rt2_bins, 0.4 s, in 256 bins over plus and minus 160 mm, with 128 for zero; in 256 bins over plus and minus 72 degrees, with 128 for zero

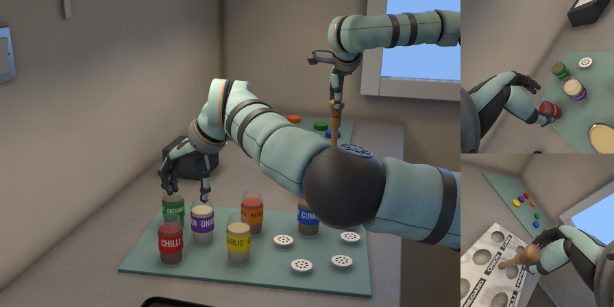R 623 -254 196, -1 -1 -100, 42 -91 0, 35, tips 14 16 105, 21 64 105, 5 64 106. L 697 241 137, 0 0 -100, -100 0 0, 55, tips 12 -5 104, 20 -73 106, 5 -73 105. Base. Camera 162 933 530, 51 -79 -35, -84 -54 -1

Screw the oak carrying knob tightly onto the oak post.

0 128 127 128 128 128 213 139 128 127 128 128 128 128 128 128 128 128 127 128 128 128 128 81 128 128 128 128 128 128 128 128 128 128 128 128
